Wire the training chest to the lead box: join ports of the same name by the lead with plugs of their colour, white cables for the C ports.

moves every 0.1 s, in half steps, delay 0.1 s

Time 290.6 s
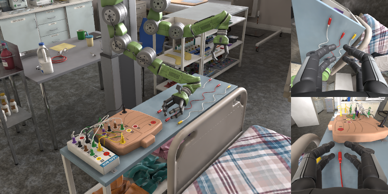C528 R523703576439534428424500565021t518482647i518519647m482519647r482481647e495649646 L610670681489594468595500468017t518516647i518484646m482483647r482516647e547634725

R499516498t500502499i500497499m500496499r500503499
R497510500t500497502i500503502m500504502r500497502
R496506501m500507503r500494503
R497502500t500497501r500496502
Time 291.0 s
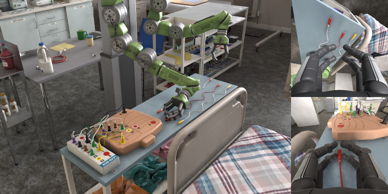C528 R523706576439534428424500565009t518487645i518512645m482513645r482486645e496650646 L610670681489594468595500468017t518516647i518484646m482483647r482516647e547634725

Rr500496502
Ri500501500m500504502
Rm500505502r500496502
Rt500497500i500504500m500487497r500511498
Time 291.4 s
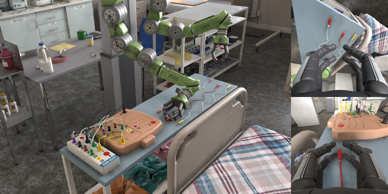C528 R523705576439534428424500564016t518484646i518516647m482515646r482484647e496650646 L610670681489594468595500468017t518516647i518484646m482483647r482516647e547634725

Rm500478490r500521490
Rr500520490
Rt500499500i500501500m499485492r498516492
Rr498516493
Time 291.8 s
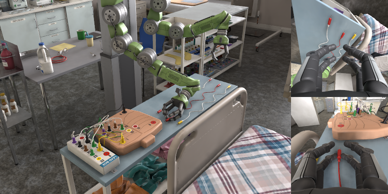C528 R523706576440534428424501564022t518481646i518519647m482510645r482487646e496650646 L610670681489594468595500468017t518516647i518484646m482483647r482516647e547634725

Rr498515493
Rr497515493
Rr497515493
Rr497515493
Rr496515493
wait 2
R498474504506500495500 L496508495514504492500t500503500i500497500m500497500r500503500
R499448506512504489500 L497518490529508483500t500509500i500491500m500492500r500509500
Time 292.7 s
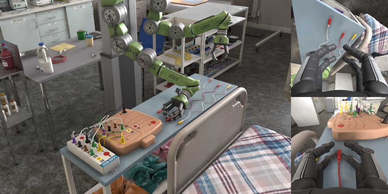C528 R523705576440535428424500565023t518481646i518520647m482509644r482487645e496650646 L610670681489595469595500468017t518516647i518484646m482483647r482516647e547634725

R503442508519508473500 L493522485541510474500t500510500i500490500m500490500r500510500
R506448511528512461500 L493528480547512469500
R508450514535516453500 L491532479551514468500e485526461
R508450514538518451500 L493534478551514468500e482526461
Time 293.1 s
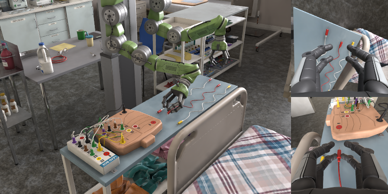C528 R525693579449564443430507571023t518481646i518520647m482509644r482487645e487644647 L610677678511599506590493457037t518527647i518474646m482474647r482526647e544640717

R509452516540516450500 L491536479551514468500
R511452517538516448500 L491536479553514467500
R511452517538518448500 L491536479550514467500
R511456517540518450500 L491538479550514467500
